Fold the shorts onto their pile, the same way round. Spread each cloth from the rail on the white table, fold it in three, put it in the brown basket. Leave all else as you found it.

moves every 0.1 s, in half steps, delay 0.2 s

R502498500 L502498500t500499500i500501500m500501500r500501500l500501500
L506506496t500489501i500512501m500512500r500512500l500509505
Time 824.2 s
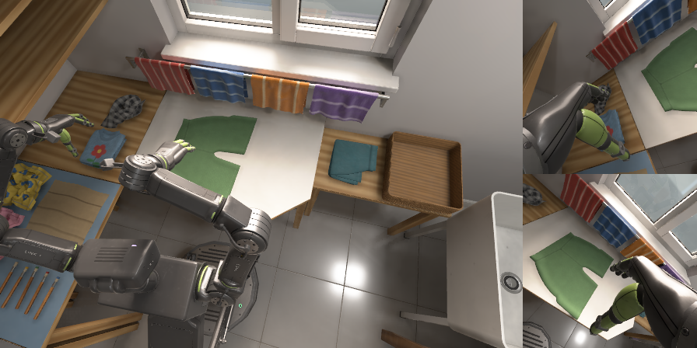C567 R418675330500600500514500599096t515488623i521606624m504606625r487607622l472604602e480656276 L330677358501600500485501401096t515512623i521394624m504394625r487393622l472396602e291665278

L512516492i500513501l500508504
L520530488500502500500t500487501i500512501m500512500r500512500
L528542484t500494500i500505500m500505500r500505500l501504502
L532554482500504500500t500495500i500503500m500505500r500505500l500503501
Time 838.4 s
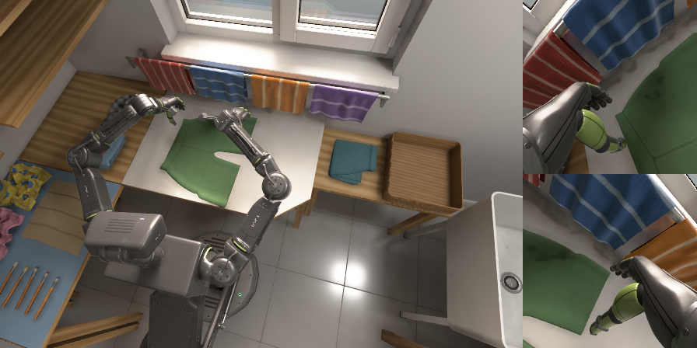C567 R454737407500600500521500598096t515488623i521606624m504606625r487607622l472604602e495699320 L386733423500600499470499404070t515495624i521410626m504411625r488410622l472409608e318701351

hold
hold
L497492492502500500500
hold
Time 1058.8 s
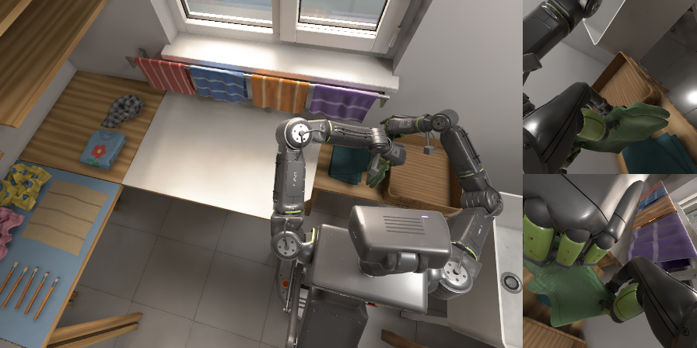C567 R613740390506596527403500524004t516526623i520545624m507545625r488546621l473588610e661715310 L605738361506596526403499524002t517464624i521445627m505447625r487450623l472450609e510664348

R515530533508500497500e489504509 L515528533510500497500e515538513
R511526531506500498500 L511526531e509542515
R506524528504500498500 L506524528e509536511
R504518522 L504516522
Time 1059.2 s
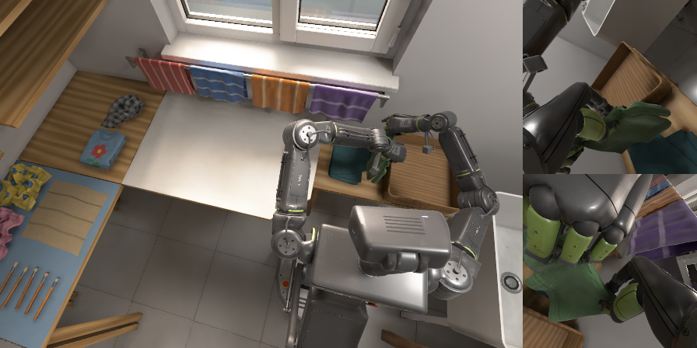C567 R617746397507595532403500524004t516526623i520545624m507545625r488546621l473588610e659716311 L609744368508595532403500523002t517464624i521446627m505447626r487450623l472450609e513670350

R501512514 L501510514502500500500
R501504506 L499502506
hold
hold
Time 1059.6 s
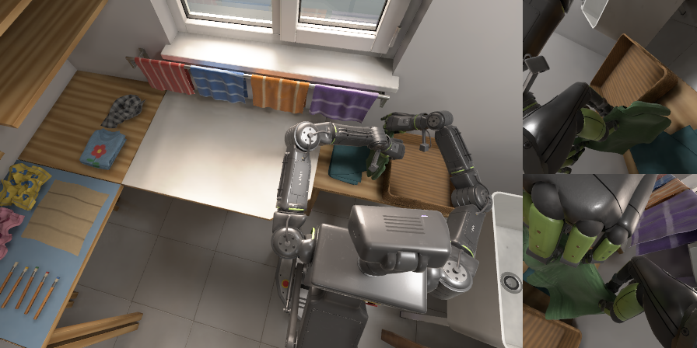C567 R618751402508594533403500524004t516526623i520545624m507545625r488546621l473588610e656717313 L611749373508594533403500523002t517464624i521446627m505447626r487450623l472450609e515676352

hold
hold
hold
L498496498
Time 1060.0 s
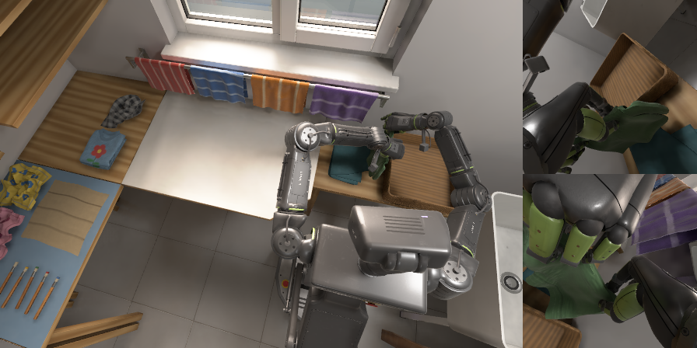C567 R618751402508594533403500524004t516526623i520545624m507545625r488546621l473588610e656717313 L611749373508594533403500523002t517464624i521446627m505447626r487450623l472450609e515676352

hold
hold
hold
hold
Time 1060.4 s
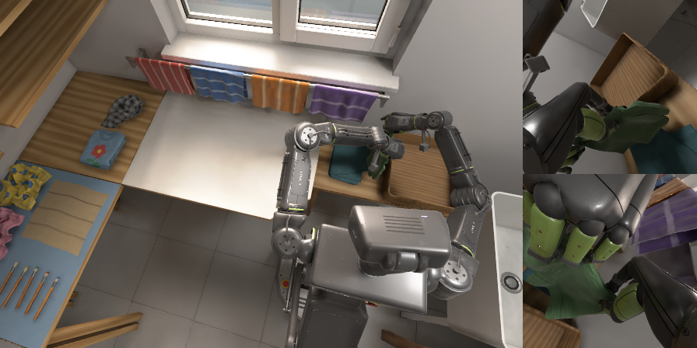C567 R618751402508594533403500524004t516526623i520544624m507545625r488546621l473588610e656717313 L611749374508594533403500523002t517464624i521446627m505447626r487450623l472450609e515676352

hold
hold
hold
R494502501 L494502499
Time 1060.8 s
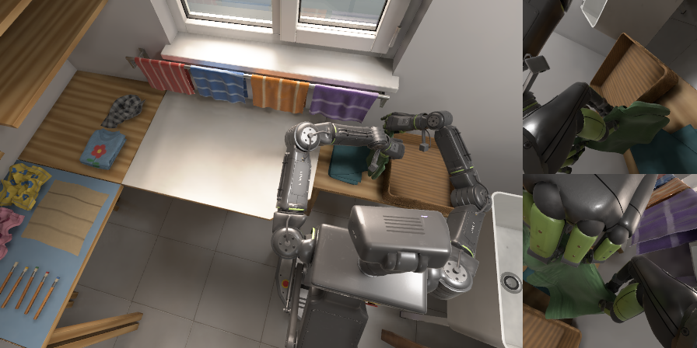C567 R618751402508594533403500524004t516526623i520544624m507545625r488546621l473588610e656717313 L611749373508594533403500523002t517464624i521446627m505447626r487450623l472450609e515676352

R490510503 L490508501
R484518503 L484514501502500498500
R480522506 L478520502e483518507
R476524506 L474522504e473528510
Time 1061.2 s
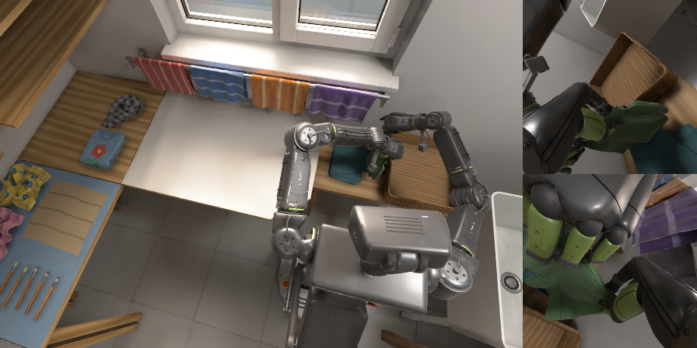C567 R617752403508594533403500524004t516526623i520544624m507545625r488546621l473588610e655718314 L610751374508594533403500523002t517464624i521446627m505447626r487450623l472450609e513677352

R472526506 L470524505500500498500
R470526505 L468524505500500496500
R468524505 L468524505499500494500
R468522507 L468522505
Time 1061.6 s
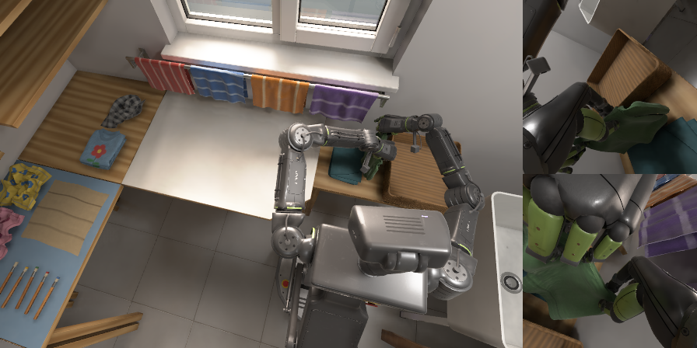C567 R612758404508594533403500524004t516526623i520545624m507545625r488546621l473588610e651721315 L604757375509594533403501524002t517464624i521446627m505447626r487450623l472450609e508682354

R468524507 L466522503500500496500
R468524505 L466522505500500498500
R470524505 L468524505
R470524506 L470524505502500504500
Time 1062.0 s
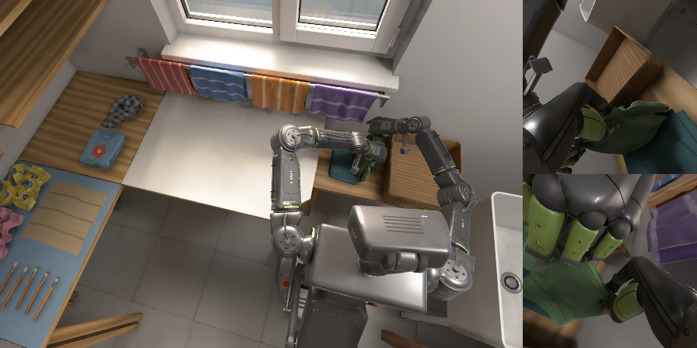C567 R605764406508594533403500524004t516526623i520545624m507545625r488546621l473588610e647723317 L597762377512594533403505524002t517464624i521446627m505447626r487450623l472451609e501687355

R470524505 L470524505502500506500
R470524505 L470524505502500506500e492506501
R470526506 L470524505502500506500e494506501
R470524506 L470522505e492508501
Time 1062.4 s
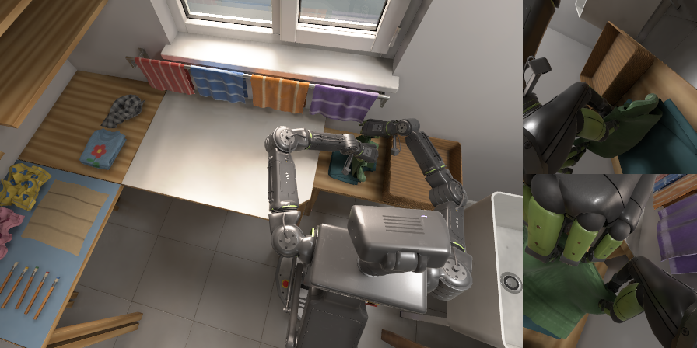C567 R598770408508594533403500524004t516526623i520545624m507545625r488546621l473588610e642726319 L591768379510594533403501524002t517464624i521446627m505447626r487450623l472451609e498689355

R470524505 L470524503500498504500e490512501
R470522505 L470522505501498506500e492510501
R470524505 L470522505503500508500e488508499
R470524506 L468520505503500510500e494508501
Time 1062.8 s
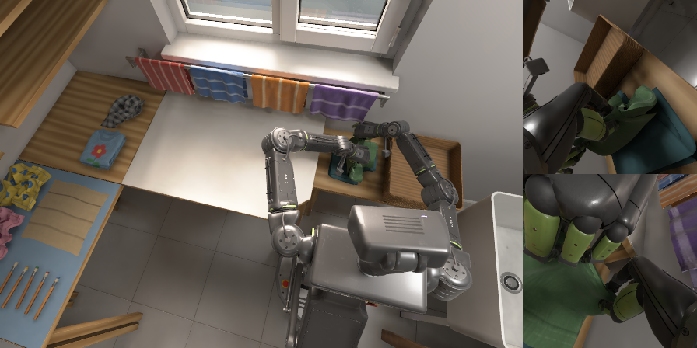C567 R592776409508594533403500524004t516526623i520545624m507545625r488546621l473588610e636727321 L584774380506594534403498524002t517464624i521446627m505447626r487450623l472451609e495690355

R470522506 L470520505503500514500e496508500
R468518507502500498500 L470520505505500516500e498508500
R468520505 L470522505505500518500e504512502
R470516505 L474516504505500516500e502514502
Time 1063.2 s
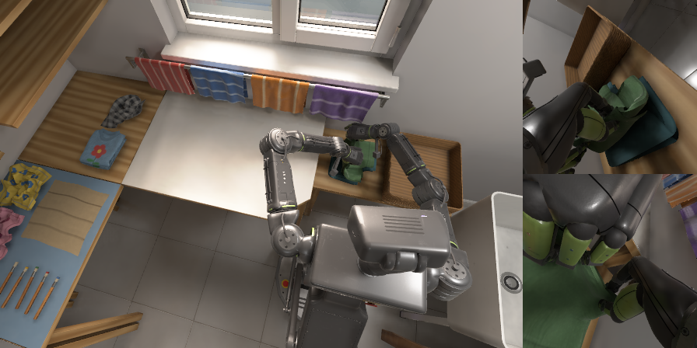C567 R585781411508594533403500524004t516526623i520545624m507545625r488546621l473588610e628729323 L577780382498593536404489524002t517464624i521446627m505447626r487450623l472451609e494692355

R474516504 L476512504505500514500e496512500
R480512502 L480512502503498512500e498512500
R486506501 L486508501503498510500
R494502501 L494500501
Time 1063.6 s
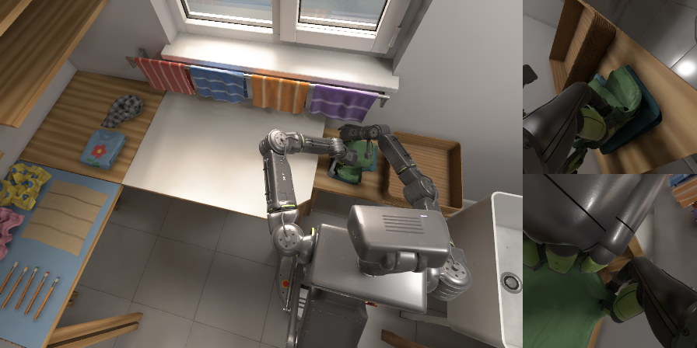C567 R579785412509594533403500524004t516526623i520544624m507545625r488546621l473588610e623729324 L572783383489592539405479524003t517464624i521446627m505447626r487450623l472451609e493694355

R498498498
hold
hold
Rm498494496r500501501 Li498522491
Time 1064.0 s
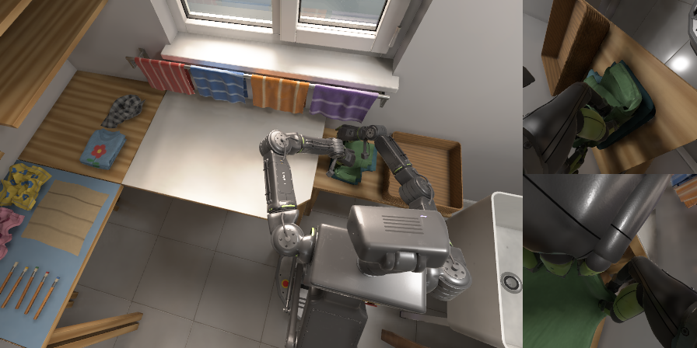C567 R577786413508594533403500524004t516526623i520544624m507545625r488546621l473588610e620729324 L570785384485591539406474523003t517464624i521446627m505447626r487450623l472451609e494694356

Rt501517496i500499499m497503500r499510502l500502499 Lt501481493i499510496m500500499r500494500l497492502
Rt499498500i501521503m497520502r497525503l500501500 Lt499506499i500486501m499482500r500482501l497479503
Rt499484501i500532502m499534501r498536501 Lt499524500i500473500m499470500r498468499l499469501
Rt499479501i500533501m499536500r500529500l501495501 L500498498t499527499i500471499m500473499r500474498l502475499
Rt499483501i500524499m500522499r501512498l501499500 Lt499523500i500478497r501485498l502485498
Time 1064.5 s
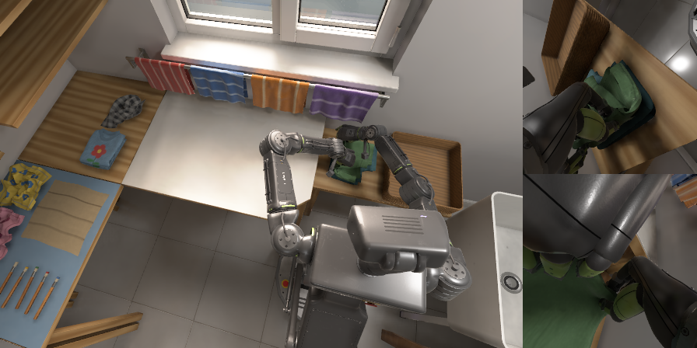C567 R577786413509594533403500524013t516528623i521555626m505557626r486562624l472588610e621729324 L570785384485591539406474523012t516467624i521443627m504438626r486438624l469437612e494694356

Rt500494500i500511499m499508499r501505498l501498500 Lt500509500r502493499l502491498
Rt500499500i500503499l500503499 Lt500501500i500497499
Rt500501500l500501499 Ll501497499
Rr501501500
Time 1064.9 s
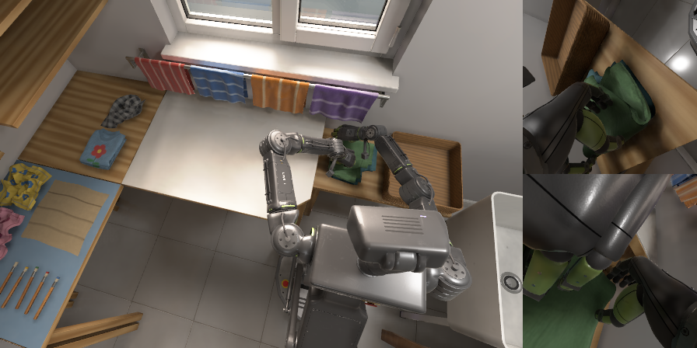C567 R577786413509594533403500524062t515508624i521585625m504585626r487583622l473585610e620729324 L570785384485591539406474522062t515492624i521415626m504416625r487416622l472415610e494694356

hold
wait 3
R500496496
hold
hold
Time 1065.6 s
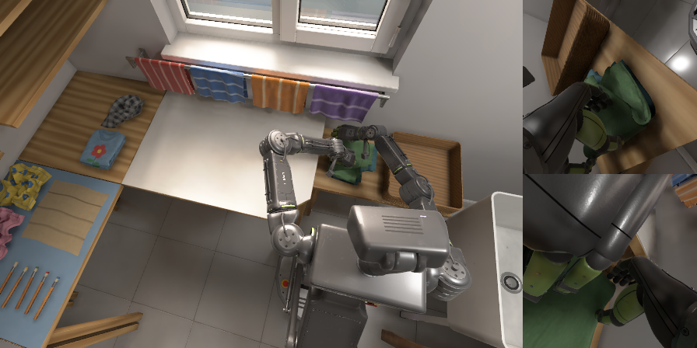C567 R577786413509594533403500524060t515509624i521584625m504585626r488585622l473587609e621729324 L570785384485591539406474522060t515491624i521416625m504416625r488415622l472413609e494694356

hold
R498486496 L498486496
R495472492 L495474492
R493458489 L493460491
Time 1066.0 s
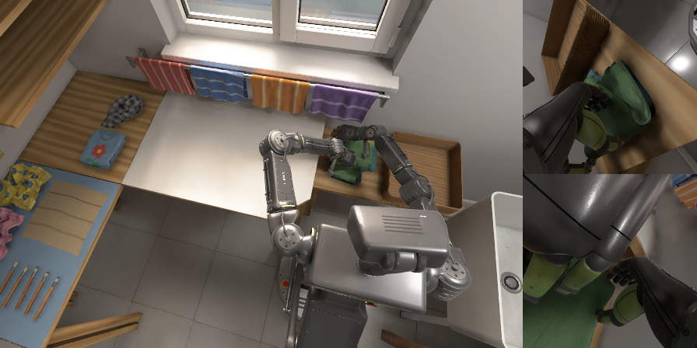C567 R577785413509594533403500524060t515509624i521584625m504585626r488585622l473587609e621729324 L570784384485591539406474523060t515491624i521416625m504416625r488415622l472413609e493694355

R493452483 L491450487
R496448476500502502500 L489446483498498498500
R500446472500504502500e542484494 L486446479496496498500e475464490
R505446467500508502500 L486448473496492498500
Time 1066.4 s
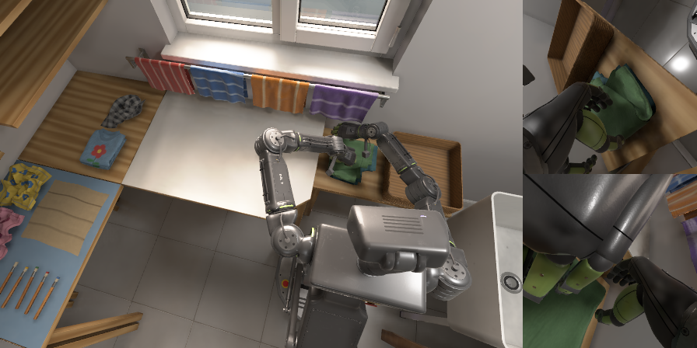C567 R576776410509594534403500524060t515509624i521584625m504585626r488585622l473587609e628727323 L567774381485591539406475522060t515491624i521416625m504416625r488415622l472413609e488688354

R513450461500510500500 L487448467496488496500
R520456454498510500500 L485452461494488497500
R522454452498510502500 L484454457494488497500
R526458450500510502500 L485456459494488497500
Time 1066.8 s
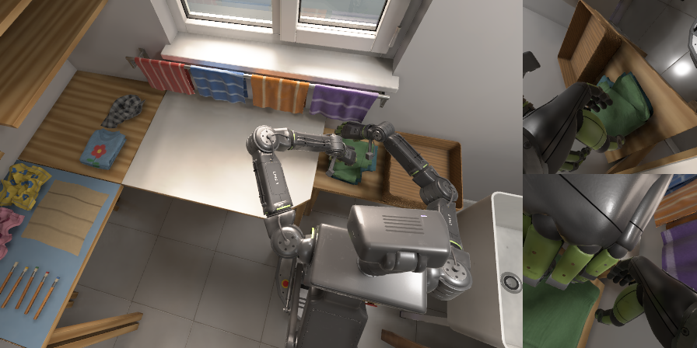C567 R578765401511594533405500531060t515509624i521584625m504585626r488585622l473587609e640725320 L564763374485593535404478516060t515491624i521416625m504416625r488415622l472413609e482680351

R528460449500510500500 L485456461494490497500
R528460449498510500500 L485458467494488497500e472472482
R528460451498512502500 L482460473494486497500
R528462453496516502500 L480462478496484494500
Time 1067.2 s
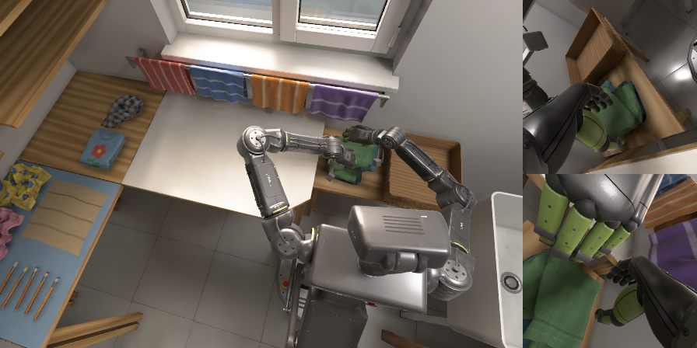C567 R584757390513594532408499539060t515509624i521584625m504585626r488585622l473587609e651723314 L561754366485595529402482508060t515491624i521416625m504416625r488415622l472413609e475674347

R528462453492520505500 L476462480495480492500
R526462456492520505500 L472462482497478492500
R528462453494520504500 L471462484498478494500
R530464453494520504500 L467464485498478494500
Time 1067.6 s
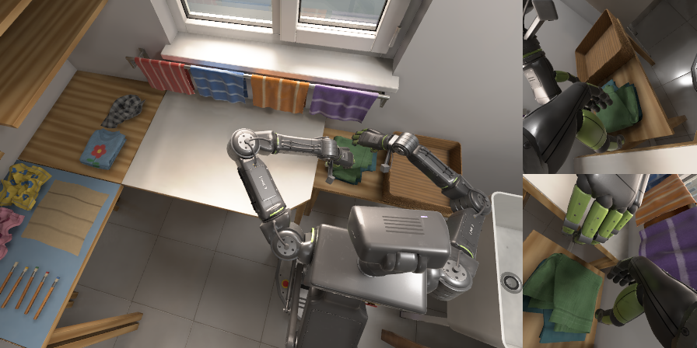C567 R590749380514595527414498551060t515509624i521584625m504585626r488585622l473587609e659721309 L555746362487596524401488494060t515491624i521416625m504416625r488415622l472413609e467671342

R532466453492522505500 L465464487497478492500
R532466453492522505500 L461466489497480492500e453494464
R532466453492520505500 L457466490497480492500
R534466455494520504500 L455468492499478494500
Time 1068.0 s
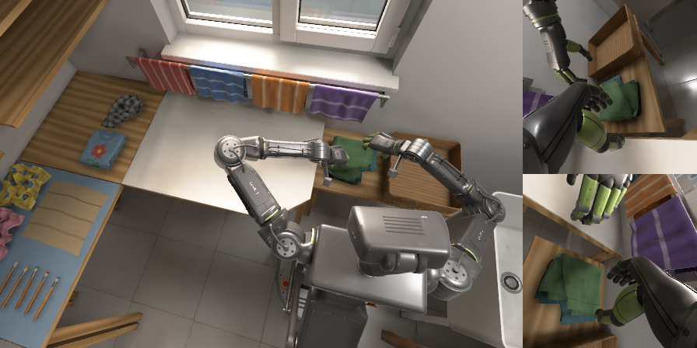C567 R597741370515597520424498565060t515509624i521584625m504585626r488585622l473587609e666718303 L547738359489597520403493478060t515491624i521416625m504416625r488415622l472413609e456670335

R534468455494520504500 L453470496498478494500
R533472457494520504500 L458472498498480494500
R531476461494518502500 L462476499498482494500
R526482470494512502500e518482478 L468482501498486496500
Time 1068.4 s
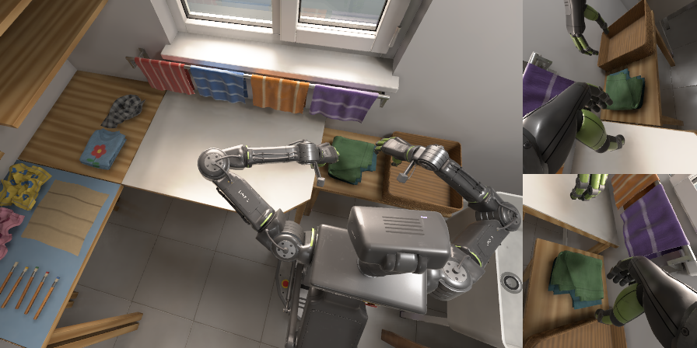C567 R605735360514598514435498576060t515509624i521584625m504585626r488585622l473587609e673715297 L537732358491598517407498463060t515491624i521416625m504416625r488415622l472413609e445673326

R518486478496508502500 L476488502500490498500
R509492487 L488492501
R502496496500502500500
hold
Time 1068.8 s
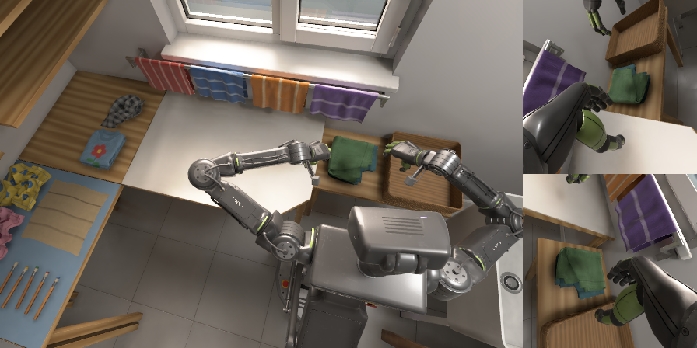C567 R609732355513599511440499580060t515509624i521584625m504585626r488585622l473587609e676712293 L532729358492598516410500456060t515491624i521416625m504416625r488415622l472413609e441675321

hold
B499501500
B495507500
B488517499
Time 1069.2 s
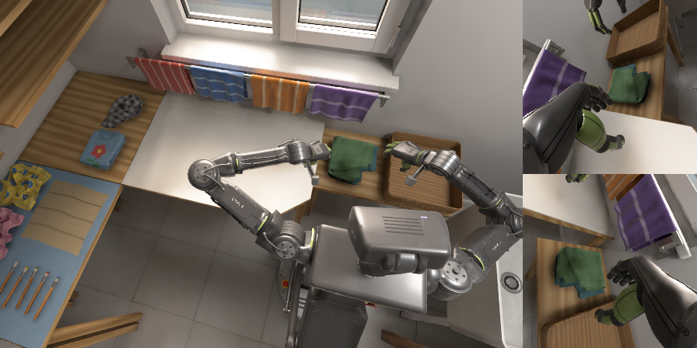C567 R609732355514599511441499581060t515509624i521584625m504585626r488585622l473587609e675712293 L532729359492598516410500456060t515491624i521416625m504416625r488415622l472413609e441675321

B480529499
B472539499
B468544499
B467546499
